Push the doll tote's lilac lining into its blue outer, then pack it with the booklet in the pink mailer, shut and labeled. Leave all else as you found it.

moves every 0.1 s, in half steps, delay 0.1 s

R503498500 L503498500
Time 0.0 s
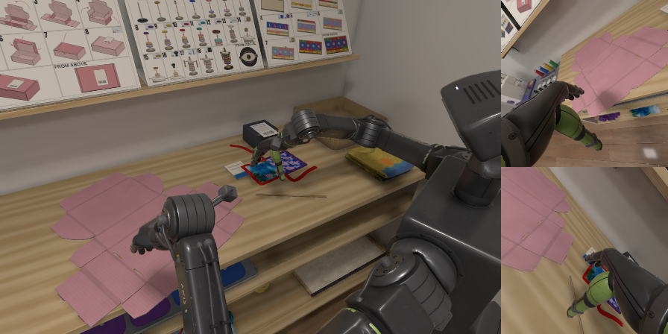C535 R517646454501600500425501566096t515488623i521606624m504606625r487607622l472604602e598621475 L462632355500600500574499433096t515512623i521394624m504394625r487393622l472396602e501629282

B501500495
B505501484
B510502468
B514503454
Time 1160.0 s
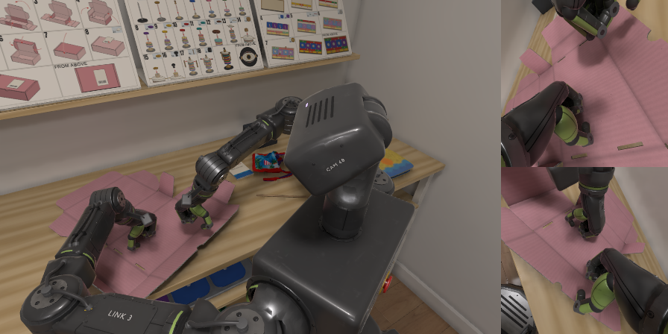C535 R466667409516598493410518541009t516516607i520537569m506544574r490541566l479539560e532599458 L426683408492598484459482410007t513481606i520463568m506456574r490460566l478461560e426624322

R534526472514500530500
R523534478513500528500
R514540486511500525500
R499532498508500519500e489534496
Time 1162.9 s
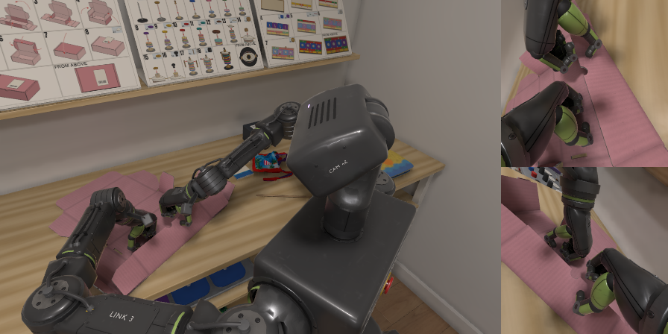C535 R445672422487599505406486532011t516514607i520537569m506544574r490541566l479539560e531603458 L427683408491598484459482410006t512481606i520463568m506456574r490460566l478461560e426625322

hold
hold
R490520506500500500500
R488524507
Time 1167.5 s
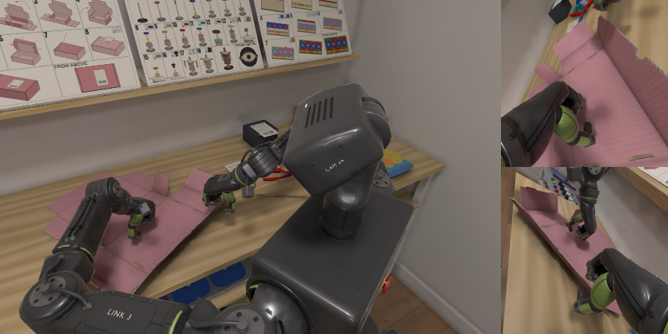C535 R481659425486599502402485514009t516517607i520537568m506544574r490541566l479539560e576599466 L427672416498600495463494407008t516483607i520463568m506456574r490460566l478461560e426623324

R562480555500494500500 L503482516510498497500
R548484541
R529490525502498499500
R513496512 L499500498
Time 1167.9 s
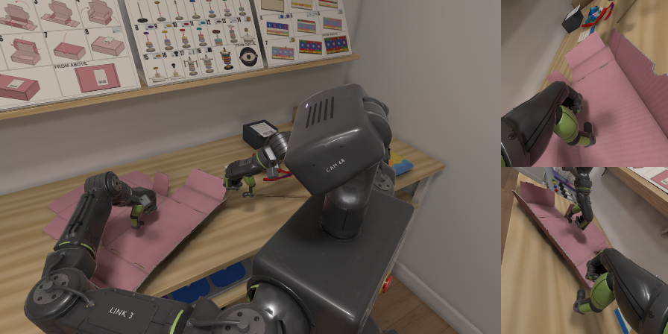C535 R493656436485599501402485511009t516517607i520537568m506544574r490541566l479539560e595604462 L428669420500600500464500407008t516483607i520463568m506456574r490460566l478461560e426623324

hold
R500498497
hold
hold
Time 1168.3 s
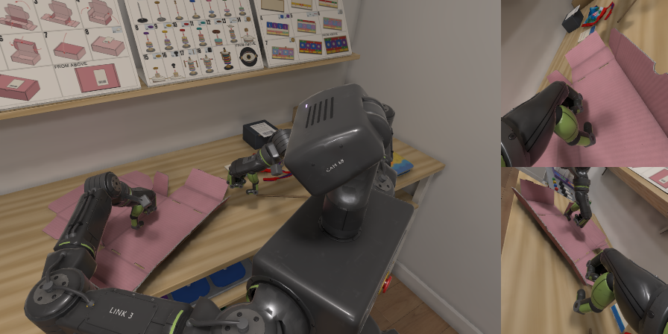C535 R494656437486599501402486510009t516517607i520537568m506544574r490541566l479539560e596604462 L427670420500600500464500407008t516483607i520463568m506456574r490460566l478461560e426623324

hold
R500496497
R502496496
R502496496
hold
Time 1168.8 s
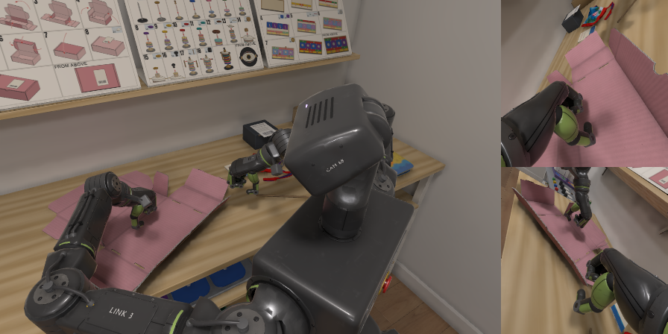C535 R494655437486599501402486510009t516517607i520537568m506544574r490541566l479539560e596604462 L427670420500600500464500407008t516483607i520463568m506456574r490460566l478461560e426623324

hold
R500498497
Lt500501502i500502507m500500502
Lt502506510i501498533m499498516r500501506l501501501
Lt503516516i502470555m498484537r499495532l502504516
Lt499525513i501438546m498452545r496465552l498485541
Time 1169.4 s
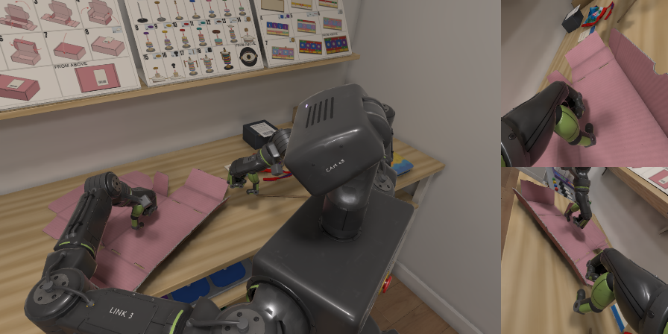C535 R494655437486599501402486510009t516517607i520537568m506544574r490541566l479539560e596604462 L427670420500600500464500407011t517487614i520465592m505456585r490461571l479462561e426623324

Lt500522505i500440520m499443531r497442545l493450544
Lt497512500i500461500m500462512r499445521l492437524
Lt498505499i500484497m500481501r501471503l494455501
Lm500492500r501486498l499479493
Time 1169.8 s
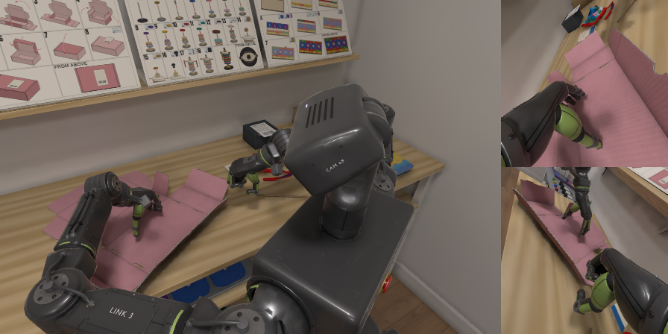C535 R494655437486599501402486510009t516517607i520537568m506544574r490541566l479539560e596604462 L427670420500600500464500407096t516511623i521398625m504401626r487404623l472409608e426623324

Lr500492498
Lr500494499l501495498
Ri500499502
Rt501497506i500498520m499500508r500499503
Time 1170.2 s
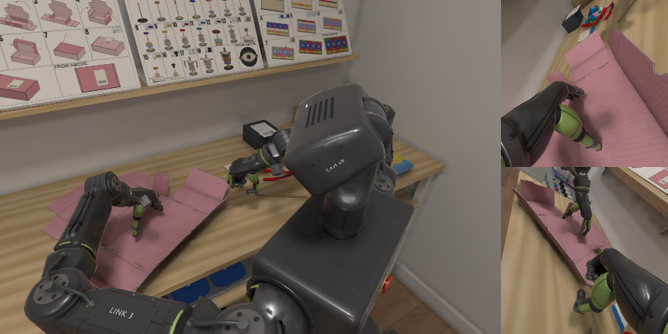C535 R494655437486599501402486510009t516517607i520537569m506544574r490541566l479539560e596604462 L427670420500600500464500407096t515513623i521395625m504394626r488393621l472396603e426623324

Rt502489514i501516548m498509529r500498518l501497510
Rt500479516i501548553m498537546r498519546l500505533
Rt499477510i501567531m498559539r497550552l495534546
Rt499484502i500551506m500544520r498563533l491563531
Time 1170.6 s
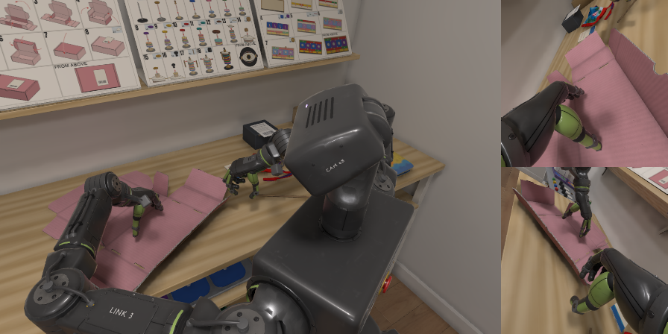C535 R494655437486599501402486510051t517500623i521568625m504565616r489547603l479539585e596604462 L427670420500600500464500407096t515513623i521395625m504394626r488393622l472397603e426623324

Rt499493499m501525502r500540510l495552510
Rt499497499i500508498m500511499r500519498l498528495
Rr500510498l500511494
hold
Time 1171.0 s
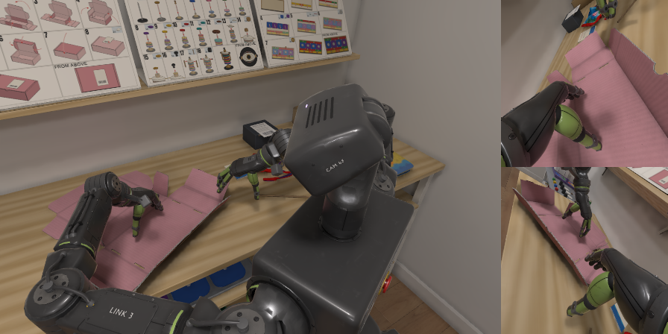C535 R494655437486599501402486510096t516489623i521606624m504604625r488601623l473599605e596604462 L427670420500600500464500407096t515513623i521395625m504394626r488393622l472397603e426623324

Rt500506501i500495501m500496500r500498499l499500500 Lt500493502i500503501m500503500r500504500l500503502
R509506498m500495500r500496500 L503506503i500505501m500504500r500505500
R520518499i500495501m500495500r500495500 L506516508m500504499r500505500
R533536501m500497500 L510524512i500500499m500499500r500504500
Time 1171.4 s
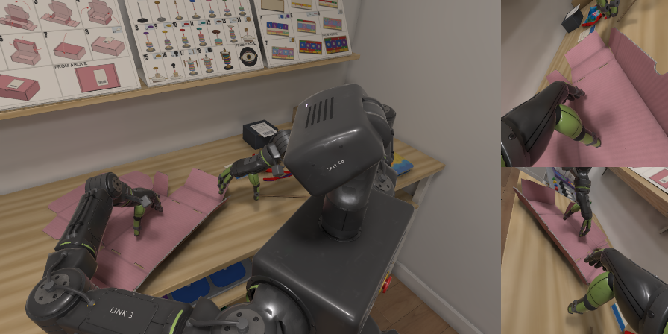C535 R496657437486599501402486510091t516494624i521601625m504601625r488602622l472598606e598606461 L428672421500600500464500407091t515506625i521403627m504398625r488398622l472400605e427624325

R542550504500502500500r500498500 L509530514t500489502i500499500m500501501
R536552506500504500500 L506530508t500499500i500496498m500501500r500501500e506512510
R522544508500506500500 L503524500t500491502i500499500m500505500e503506503
R509532505500506500500 L499516498t501482501i500506501m500507500
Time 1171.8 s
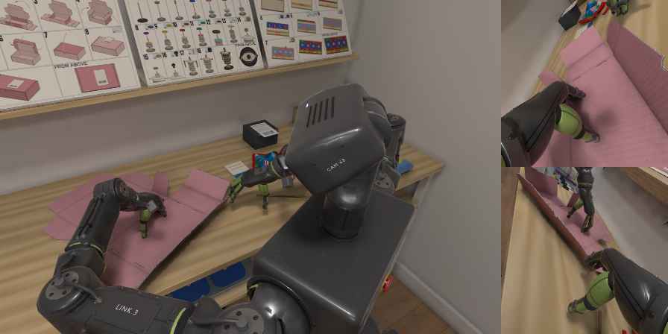C535 R503667438486599501402486512090t516495624i521600625m504600625r488600622l472598606e605611458 L430677424500600501464500407085t515501626i521403627m504399625r488400622l472400605e428627327

R500518503500504500500 L498518494t501479501i500506501m500507500
R496506501 Lt501477500i500507501
R496502501 L500520497t501480500m500505500
Lt500487500i500503500m500501500
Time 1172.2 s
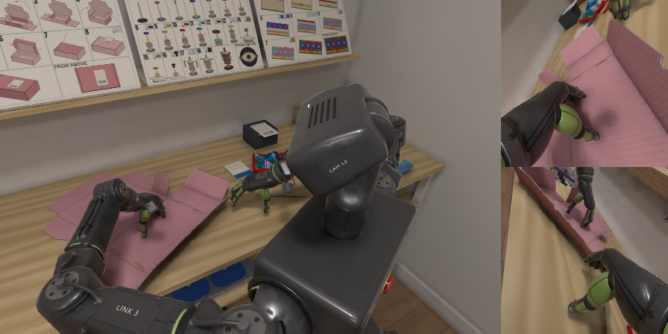C535 R504671439486599502402485515090t516495624i521600625m504600625r488600622l472598606e605612458 L429677423499600500464500407076t515497626i521407627m504406625r488400622l472400605e428626327

Lt500494500i500500499m500499500
Lt500499500i500498499m500497500
Lt500501500i500497499m500497500
Lt500502500i500496499m500497500
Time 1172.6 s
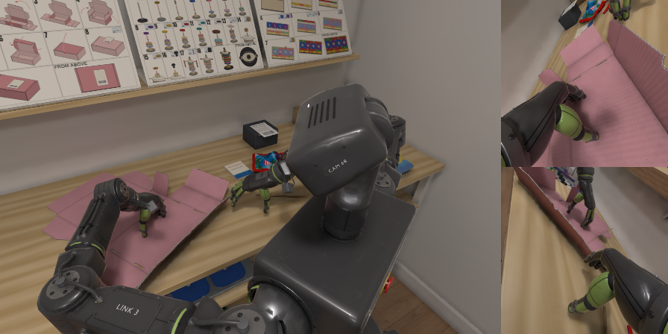C535 R504671439486599502402485515090t516495624i521600625m504600625r488600622l472598605e605612458 L430677424499600500464500407077t515498626i521407627m504404625r488400622l472400605e428626328

R497498503 L499520496t500503500i500496499
R496498501 Lt500503500
Li500498500m500497501
Lt500504499
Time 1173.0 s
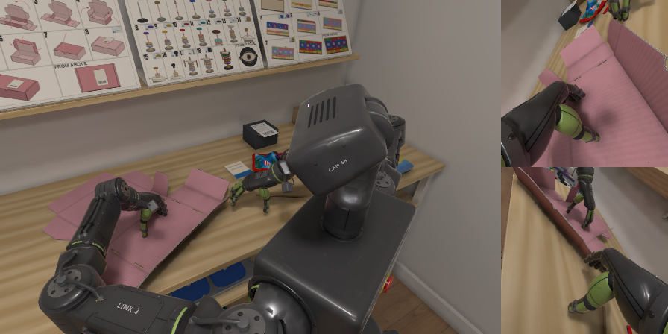C535 R503671439486599502402485515090t516495624i521600625m504600625r488600622l472598605e605611458 L430677424499600500464500407081t515500626i521402626m504405625r488400622l472400605e428626328

Lm500496500
R496500501500502500500
R490500503 L498522491t500504499
R482500507501502502500 L498524491t500504499
R471502512503504503500
